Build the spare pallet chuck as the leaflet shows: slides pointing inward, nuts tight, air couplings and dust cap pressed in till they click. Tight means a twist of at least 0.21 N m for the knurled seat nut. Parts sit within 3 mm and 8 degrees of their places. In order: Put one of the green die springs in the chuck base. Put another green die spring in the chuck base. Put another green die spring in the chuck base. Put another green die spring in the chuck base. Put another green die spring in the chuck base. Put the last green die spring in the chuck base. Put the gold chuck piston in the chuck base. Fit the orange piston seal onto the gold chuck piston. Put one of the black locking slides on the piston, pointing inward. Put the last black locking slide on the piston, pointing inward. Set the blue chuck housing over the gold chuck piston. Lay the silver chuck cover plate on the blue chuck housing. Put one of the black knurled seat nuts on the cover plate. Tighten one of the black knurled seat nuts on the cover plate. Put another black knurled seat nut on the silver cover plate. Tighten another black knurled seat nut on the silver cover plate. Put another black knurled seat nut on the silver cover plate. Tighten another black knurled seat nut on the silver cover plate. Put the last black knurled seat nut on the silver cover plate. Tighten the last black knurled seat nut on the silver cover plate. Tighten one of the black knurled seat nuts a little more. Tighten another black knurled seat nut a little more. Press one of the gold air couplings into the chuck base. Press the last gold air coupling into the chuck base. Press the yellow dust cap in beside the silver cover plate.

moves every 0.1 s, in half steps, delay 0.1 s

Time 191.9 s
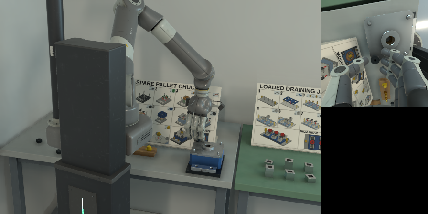C520 R547678664499600497468497405034t500471676i530527678m500529678r470527678e472547670

R497500500500388500500
R499500499500386500500
R496498498500386500500
R497498497500388500500
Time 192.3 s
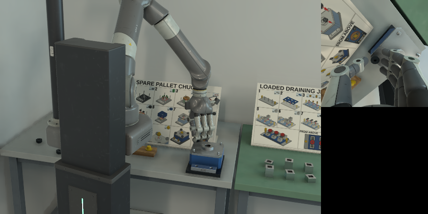C520 R547678664502600497542496409034t500471676i530527678m500528678r470528678e478537659

R499500496500388500500
R499500496499388501500
R500500497499388501500
R500498497500388500500
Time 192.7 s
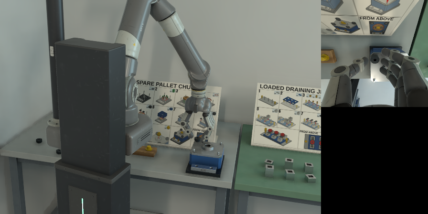C520 R546678664503600499599496485034t500471676i530527679m500528678r470528678e486531649

R500498497501388501500
R500500497501388501500
R503500497500388500500
R503500497500388500500
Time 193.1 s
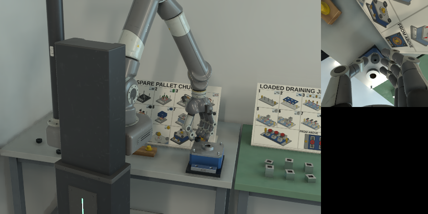C520 R546678663503600502576496565034t500471676i530527679m500528678r470528678e494527639

R501500499500388500500
R501500499500388500500
R503500500499388501500
R503500500499386501500e526504479
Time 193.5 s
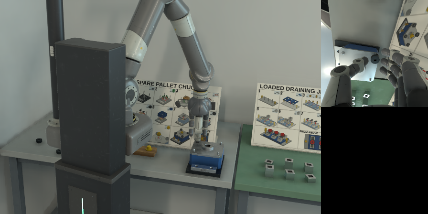C520 R547678663501600503499497600034t500471676i530527679m500528678r470528678e501526631

R504500502501388501500
R504500502501388501500
R503500500500388500500
R501500501500386500500
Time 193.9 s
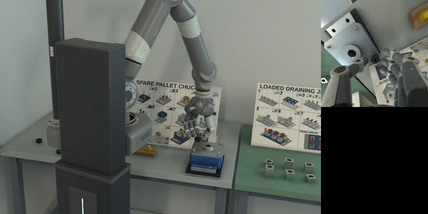C520 R548678663497600502423496564034t500471676i530527679m500528678r470528678e507527626

R501502504500388500500
R501504504500390500500
R500510503500402500500e520508495
R499514501500420500500e522510494
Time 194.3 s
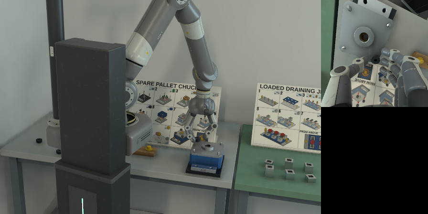C520 R548679664497600499401497485034t500471676i530527679m500528678r470528678e513528622

R499508501500454500500
R500502500500486500500
hold
hold
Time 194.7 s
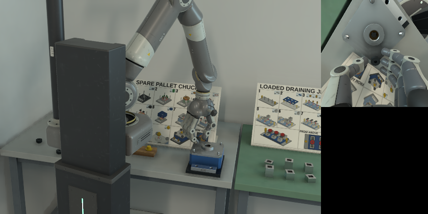C520 R548680664497600498410496457034t500471676i530527679m500528678r470528678e516530621

R500500500500504500500t500504500i500495500m500495500r500497501
R500500500500506500500t500505500i500494500r500491501
R500500500500508500500t500505500i500494500m500495500r500496501
R500500500500514500500t500505500i500495500m500500499r500494500
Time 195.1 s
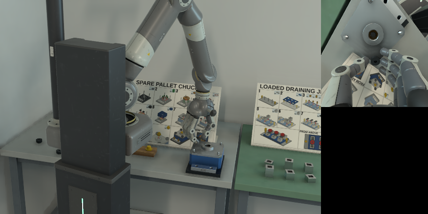C520 R548680664497600498409496459030t500473676i530524679m500526678r470525678e515530621

R501500499500538500500t500501499i500499499m500498499r500499499
R501500499500568500500t500503499i500498499m500496499r500497499
R500500497500592500500t500507497i500496498m500493499r500495498
R500500497500606500500t500512496i500494498m500491498r500493498
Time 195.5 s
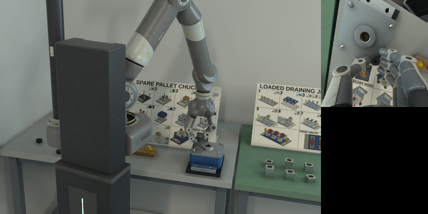C520 R548681664496600500400496497024t500477675i530520678m500525678r470520678e514530622

R500498497500612500500t500512496i500494498
R499498499500614500500t500511496i500495499m500490497r500495499
R496500498500614500500t500511496m500489497
R496498498499614499500m500488497
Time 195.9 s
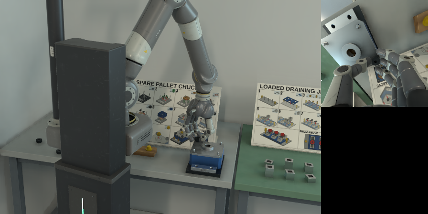C520 R547681663497600503432496573021t500480675i530513676m500525678r470513676e510528626

R497498500499612499500i500498500r500498500
R496500501500612500500
R497500503500612500500
R497498503500612500500t500510497e463502537
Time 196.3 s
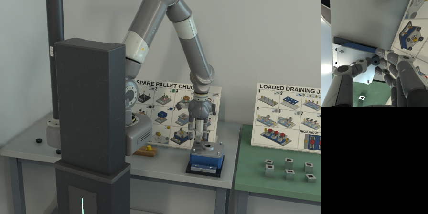C520 R547681663500600504512496599021t500480675i530511676m500524679r470511676e504528631

R497498503499612499500t500509497i500501500r500501500
R498500504499614499500t500508497m500489497
R500500503500614500500t500507498i500502501m500491498
R500500503500612500500t500506498r500502501
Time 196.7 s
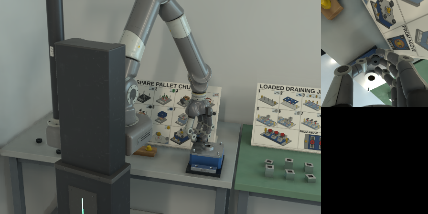C520 R546681663503600502584497555021t500480675i530512676m500524679r470512676e496528639

R500500503500612500500
R500500503500614500500t500506498i500501500
R501500504500614500500t500505498i500501500m500492497r500501500
R503500503499612499500i500502500r500501500
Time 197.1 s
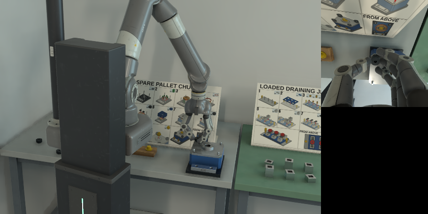C520 R546681664503600500596497471022t500479675i530513677m500524679r470513677e488531648

R503500503499612499500t500504499m500493498
R501500501500612500500t500505498m500493498e461536555
R503500500500614500500t500507498i500499500m500491498
R504500502500614500500t500508498r500499500
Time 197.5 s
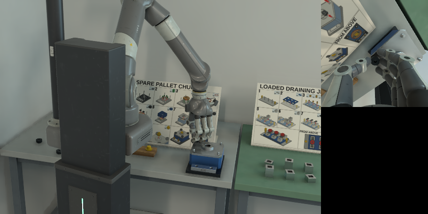C520 R547681664501600497540497408022t500479675i530515677m500524679r470514677e480538660

R503500500500612500500t500508497m500491497
R504500499500612500500i500499500m500490497
R503500497500614500500t500506498m500491497
R503500497500612500500t500504498i500501500r500501500
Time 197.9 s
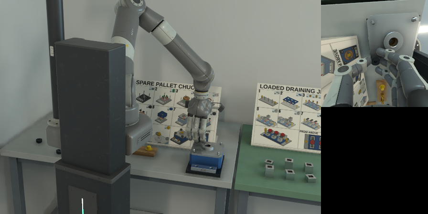C520 R547681664499600497466497406022t500479675i530514677m500524679r470513677e473547671

R503500497500612500500t500504499m500492498
R501500499500610500500t500503499i500501501
R500500497500598500500
R500500497500580500500t500504498
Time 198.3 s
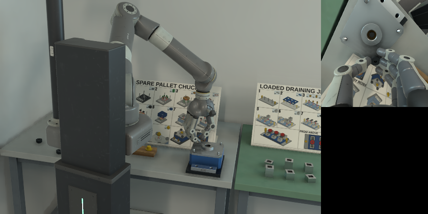C520 R548681664497600499407496464022t500479676i530514677m500524679r470514677e467559679

R501500499500546500500t500504499
hold
R500500500500502500500
hold
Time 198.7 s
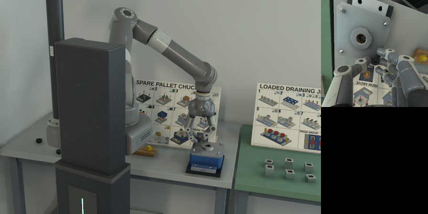C520 R548681664496600500400496503022t500479676i530515678m500524679r470514677e465565682

Rt500503499i500501500m500493498r500501501
Rt500502500m500495499
R500500500500496500500t500501500i500501500m500498500r500501500
R500500500500494500500t500499500m500501500
R500498500500492500500t500498500i500502500m500502500r500502499
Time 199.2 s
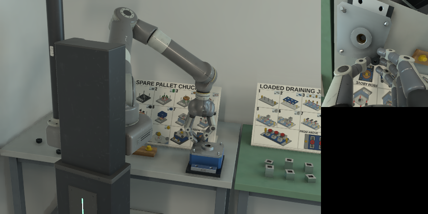C520 R548681664497600500400497501023t500478676i530515678m500525679r470515677e465564682

R500494500500486500500t500496500i500503500m500503500r500503500
R500490500500462500500t500495500i500505500m500504500r500505500
R500488503500434500500t500494500i500510500m500505499r500510501
R500492503500408500500m500501499r500509501
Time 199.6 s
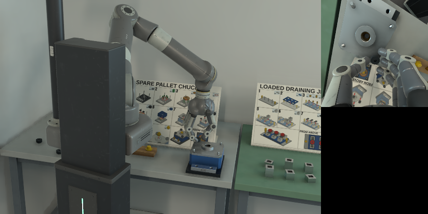C520 R548679664497600499401497486029t500475676i530518678m500527680r470518677e466561681

R499498501500392500500m500499499r500507501
R499500501500388500500i500503500
R497498503500388500500r500502500
R496498501500388500500
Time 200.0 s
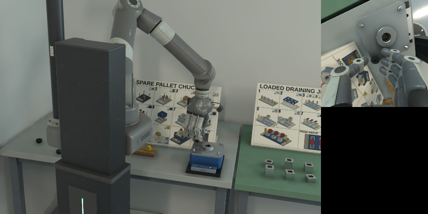C520 R547679664498600497448497414034t500471676i530527678m500528678r470526678e470550673

R497500500500388500500
R499500499500388500500i500501500
R497500500500388500500
R496498498500388500500
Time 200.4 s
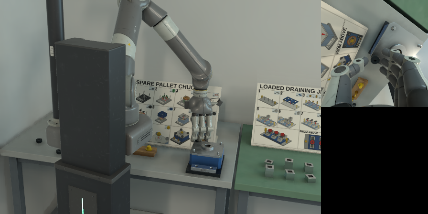C520 R547679664500600497522497402034t500471676i530527678m500528678r470527678e477540663

R497498497500386500500
R499500499500388500500
R500500497500388500500
R499500496500388500500
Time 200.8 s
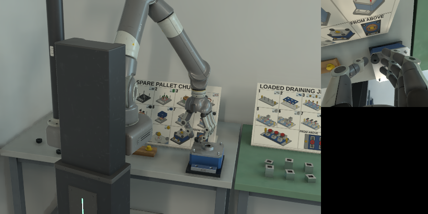C520 R546679664503600498593496463034t500471676i530528678m500528678r470527678e484532652

R499498496500388500500
R500498497501388501500
R500500497500388503500
R503500497500386500500
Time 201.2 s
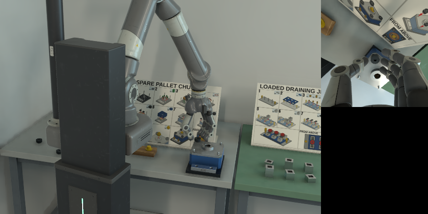C520 R546678663503600502588496547034t500471676i530528678m500528678r470527678e492528641

R503500497500388500500
R503500497500388500500
R504500499500388500500
R503500500500388500500
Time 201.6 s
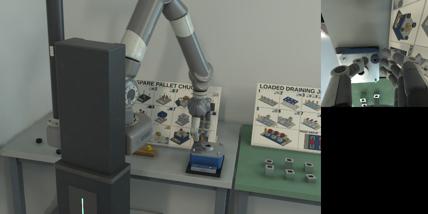C520 R547679663501600503520496598034t500471676i530528678m500528678r470527678e500526633

R503500500499388501500
R503500500499388501500e525504480
R503500503501388501500
R500500503501388501500
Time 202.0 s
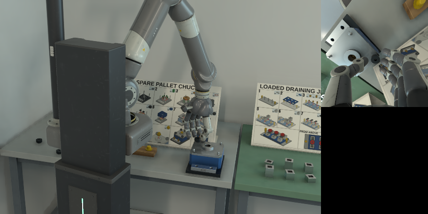C520 R547679663498600502439497579034t500471676i530528678m500528678r470527678e506527628

R501500501500386500500
R503502503500386500500
R501504504500390500500
R500510503500404500500
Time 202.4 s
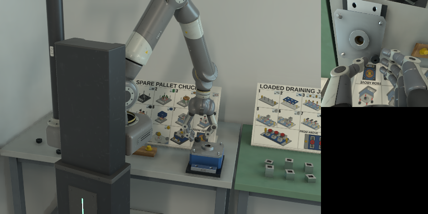C520 R548679664497600500400497504034t500471676i530528678m500528678r470527678e512528623

R499512501500420500500
R499508501500454500500
hold
R500500500
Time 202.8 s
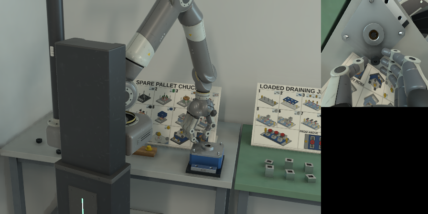C520 R548681664497600498410496457034t500471676i530528678m500528678r470527678e516530621

hold
Rt500505499i500497500m500495499r500496500
R500500500500502500500t500506499i500491500m500494499
R500500500500504500500t500506500i500496501m500494500r500496501
R500500500500508500500t500505500i500496500m500501500r500496500
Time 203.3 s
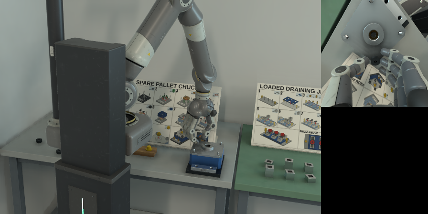C520 R548681664497600498409496458028t500474676i530523678m500526678r470524678e516530621

R500500500500514500500t500504500i500496500m500501500r500495500
R501500499500540500500t500502499i500498499m500497499r500499499
R500500497500568500500t500506498i500496499m500494499r500497499
R499500499500592500500t500511496i500495498m500491498r500496498
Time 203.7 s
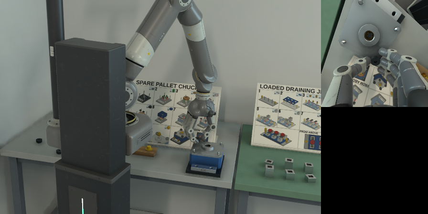C520 R548681664496600499402496480024t500478675i530520678m500526678r470521678e515530621

R500500497500606500500t500512495i500495498r500495498
R500500497500612500500t500512495i500494498m500490497r500494498
R497500497500614500500t500511496i500496499r500496499
R496498498500612500500m500489497
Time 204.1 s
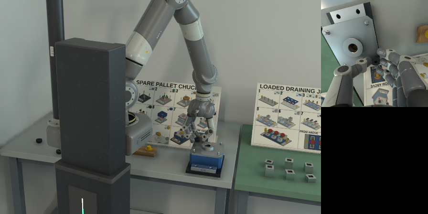C520 R548681663497600502418496557021t500481674i530514676m500525678r470516676e511529625

R497498500500612500500
R496500501499612499500t500511496
R496500501499614499500
R497498503500614500500m500488497e462500535
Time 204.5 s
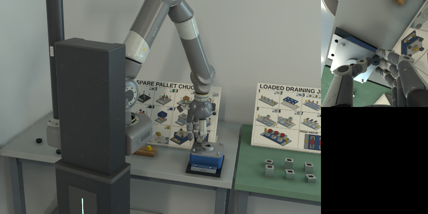C520 R547681663500600503490497599021t500481675i530512675m500525678r470514675e506528630

R497498503500612500500
R498500504499612499500
R498500504499614499500r500499500
R500500503500614500500
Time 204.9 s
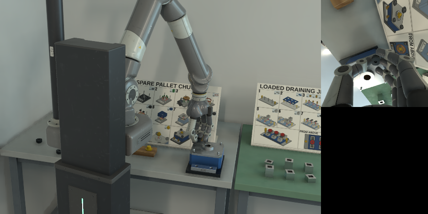C520 R546681663502600502570497572021t500480675i530512675m500524678r470514675e498528638

R501500504500612500500
R501500504500612500500
R503500503499612499500
R503500503499614499500
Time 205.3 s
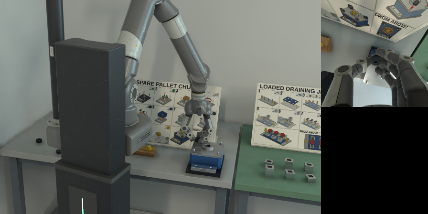C520 R546681664503600500600497504021t500480675i530512675m500524678r470513675e491530646

R503500503500614500500
R504500502500612500500
R504500502500612500500e461536555
R504500499500614500500
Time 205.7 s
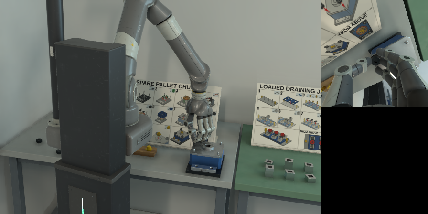C520 R546681664502600497559497419021t500480675i530512675m500524679r470513675e482536657

R504500499500614500500
R504500499500612500500t500510497r500501501
R503500497500612500500
R503500497500612500500i500500501
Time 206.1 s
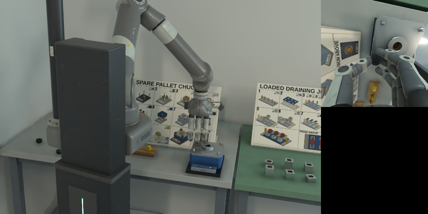C520 R547681665500600497487497401021t500481675i530512675m500525679r470513675e475545668

R502500496499612501500t500509497m500489497
R502500496500614500500t500507497i500501501m500490497r500501500
R502500496500612500500t500506498m500491498
R500500497500598500500t500504499i500502501m500492498r500502501
